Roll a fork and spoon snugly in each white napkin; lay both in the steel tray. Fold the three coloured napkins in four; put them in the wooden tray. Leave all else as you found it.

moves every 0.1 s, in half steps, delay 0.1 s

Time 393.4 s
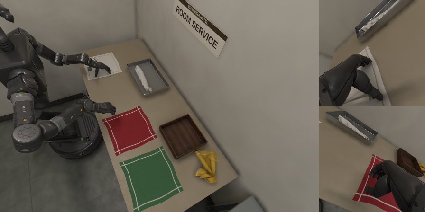C556 R432743400494599513590500543034t515522625i521571626m504571625r487572622l472574609e378668318 L400765510502600501410502456096t514513623i521394624m504394625r487393622l472396602e307744526

L521502457
L522502459t503498501
L521502457
L519502457
L519504457
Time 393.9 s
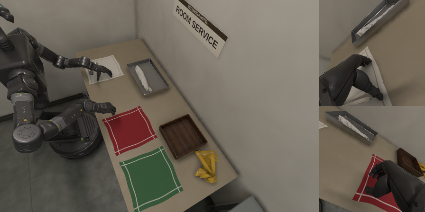C556 R432743400494599513590500543034t515522625i521571626m504571625r487572622l472574609e378669318 L405765499502600501410502456096t515513623i521394624m504394625r487393622l472396602e315745519

L521504457
L521502457
L521502457t502498501
L521502457
L521502457
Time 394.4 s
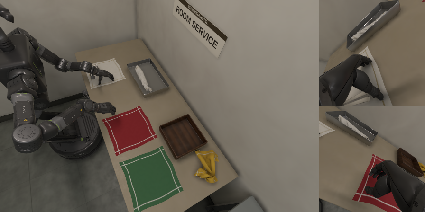C556 R432743400494599513590500543034t515522625i521571626m504571625r487572622l472574609e378669318 L411765487502600501410502456096t515513623i521394624m504394625r487393622l472396602e322745510

L520502459
L519502457
L521502457
L521502457
L521502457
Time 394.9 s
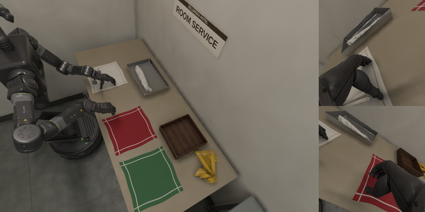C556 R432743400494599513590500543034t515522625i521571626m504571625r487572622l472574609e378669318 L417765476502600501410502456096t515512623i521394624m504394625r487393622l472396602e328743502

L519502457
L520502459
L518502466
L513502473
L509502481
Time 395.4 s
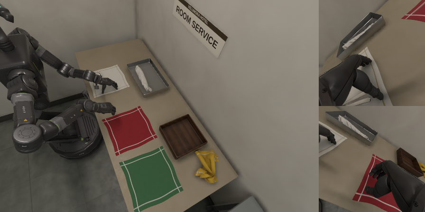C556 R432743400494599513590500543034t515522625i521571626m504571625r487572622l472574609e378669318 L422765465502600501410502456096t515512623i521394624m504394625r487393622l472396602e334741493

L505504488
hold
L500502500
hold
hold
L499492502e506496507
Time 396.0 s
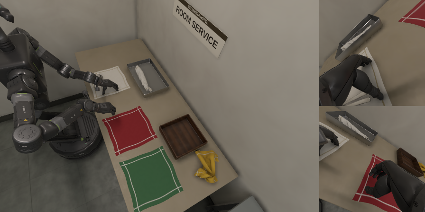C556 R432743400494599513590500543034t515522625i521571626m504571625r487572622l472574609e378669318 L423765462502600501410502456096t515512623i521394624m504394625r487393622l472396602e336740491

L497478503t501497501i500503501m500503500r500502500l500502501e512490515
L489460511t499495501i499507502m500502500r500508500l500506503e517486533
R499498502 L479450520t499489503i499510503m500503501e518482551
L467456532t499498500i500502500m500504500r500502500l500501501e512482567
L459462538t500495501i500501500m500502500r500502500l500501501e503484572
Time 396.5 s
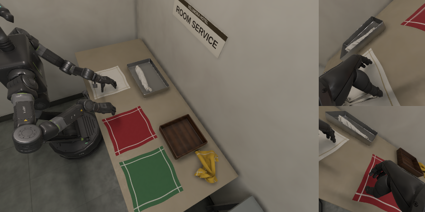C556 R432743400494599513590500543034t515522625i521571626m504571625r487572622l472574609e378669318 L420757464502600501410503456090t515504625i521402627m504396626r487401622l472401605e338738498

L451472542t500502499i500497499l500497499e490496561
R497498503 L451478542t500497500i500497499m500504500r500504500l500502501e477504546
R491498513 L451486542r500503500l501504502e469510538
R485498527499498498500 L451488542t499497500i500500499m500505500r500504500e467508538
R476500542498498499500 L450490545t499497500i500504499m500505500r500504500l500504502
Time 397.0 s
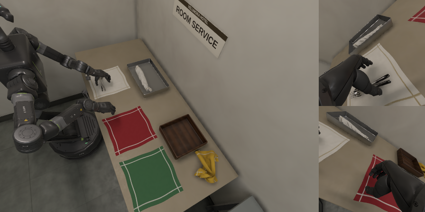C556 R431743402494599513590500543034t515522625i521571626m504571625r487572622l472574609e378669318 L408751475503600501410503456084t515502625i521404627m504402625r487404622l472403606e334737513

R469502554495500497500 L451492547t500498499i500503498m500505500r500504500l500504502
R460506567495500497500 L451496547t500498500i500492498m500505500r500504500l500504502
R454506575495500497500 L448500545t500497500i501488498m500505500r500504500l500504502
R454506575495500497500e536594548 L450500545t500496500m500505500r500505500l500504501
R455508577495500497500 L450502545t500494500m500505500r500505500l500505501
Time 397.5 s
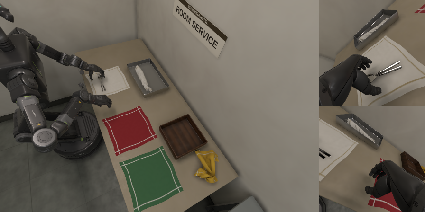C556 R422744418496600509590499544034t515522625i521571626m504571625r487572622l472574609e384687324 L395750486502600501410502456079t515498625i521398625m504410625r487410622l472410609e323739523

R455510577495500495500 L452504544t500497500i500497499m500505500r500505500l500504500
R452514575 L450508545t500495500m500505500r500505500l500505500
R454518575497498497500 L450510545t500497500m500505500r500505500e439494544
R456520572495498497500 L452514544t500495500m500505500r500505500l500505500
R455526570495500497500 L453518542t500492500m500505500r500505500
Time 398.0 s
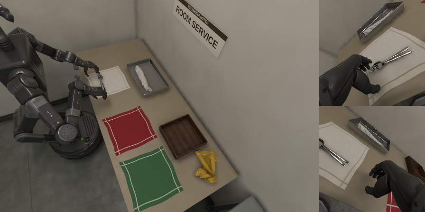C556 R410748437500600506590498544034t515522625i521571626m504571625r487572622l472574609e392712343 L382752498502600501410502456068t515491625i521398625m504417626r487418622l472417609e308739534

R456532566495500497500 L455524539t500495500m500505500r500505500l500505500
R463536556495500497500 L461526531t500497500m500505500r500505500l500504500
R472538543497500497500 L470528525t500496500m500505500r500505500l500505500
R480534526e493520529 L481526515t500492500m500505500r500505500l500504500
R489528513498500499500 L490522509502500499500t500497500m500504500r500503500
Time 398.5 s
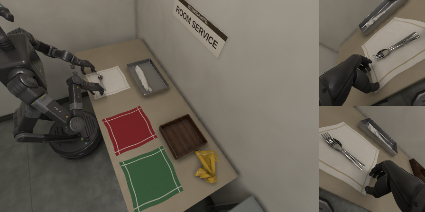C556 R400757452502600502590497544034t515522625i521571626m504571625r487572622l472574609e392728363 L372758506502600501410502456057t515484625i521398625m504425626r487426622l472424609e291736542

R497516505 L497512503t500496500
Lt500497499i500501500r500489500l500490500
Lt501487497i500506502m500503499r500489500
Lt500499500i500502500m499500500r500502500l500502500
Li500505499r500505500l500504500
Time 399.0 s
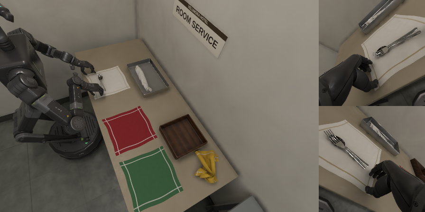C556 R400760453503600501590497544034t515522625i521571626m504571625r487572622l472574609e391730365 L371761507502600501410503456042t516473623i521403627m504430625r487419622l472417609e287736542

Lt499505501i500507498m500499500
Li500508499r500504500l500503500
R501500498 L504498499i500510500
Li500513500
Li500512500
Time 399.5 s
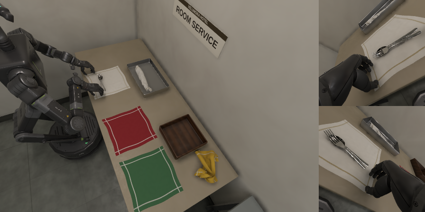C556 R400760452503600501590497544034t515522625i521571626m504571625r487572622l472574609e391729365 L371761507503600501410503456041t515478624i521414626m504429625r487428622l472425610e288736542

Li500511500
Lt501491499i500502500m500502500
R500502500 L498502501t500500501i500501500m499500500
R502506501 L498506501t500499500i500502500m500501500
R502510501 L498510501t500505500i500504500m500499500
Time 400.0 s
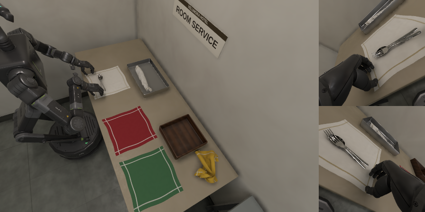C556 R400760452502600501590497544034t515522625i521571626m504571625r487572622l472574609e391729365 L371761507502600501410503456032t515474624i521425625m504430625r487428622l472426610e288736542

R501512502 L500510500
R501512502 L500510500t500502500
R500512500 L500510500
R500508500 L500508500
hold
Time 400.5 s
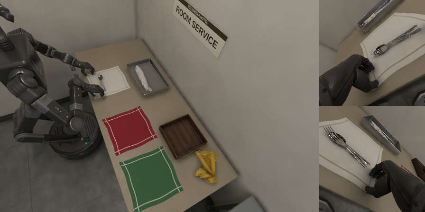C556 R400764452502600501590498544034t515522625i521571626m504571625r487572622l472574609e390730364 L371764507502600501410503456034t515478624i521429625m504429625r487428622l472426610e286736542

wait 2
R502500499 L500500500
R502504499 L500502500
R502506499 L502506499
R500506500 L502508499
hold
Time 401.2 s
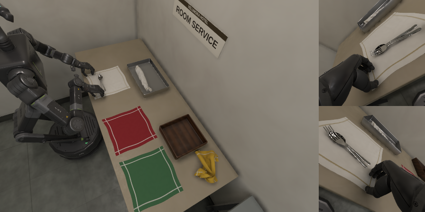C556 R400764453503600501590497544034t515522625i521571626m504571625r487572622l472574609e390730364 L371764507503600501410503456034t515478624i521429625m504429625r487428622l472426610e286736541

L501506502
Rt500503499i500497499r500495500l500495500 Lt501499500i500501500r500504500l500505500
Rt501507499i500495499m500499500r500493500l500493500 Lt501493499i500505499m500502500r500506500l500506500
Rt501510498i500494499m500498500 L502504501t501485497i500508498m500504499
R502504501t501511498i500495499m500497499 L502504501t502480495i500510498m500505499l501503500
